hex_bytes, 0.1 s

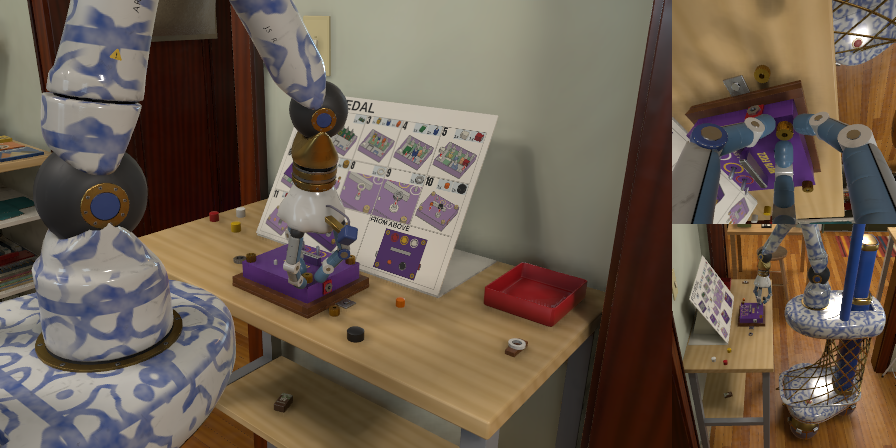R -41 373 829, -8 98 19, -100 -7 -6, 20, tips 0 -18 146, 16 9 147, -16 9 147. Base. Camera 432, 0 34 94, 100 0 0

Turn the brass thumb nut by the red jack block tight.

7F48067BC7F48217CBD9A800800800800800800800800800800800800
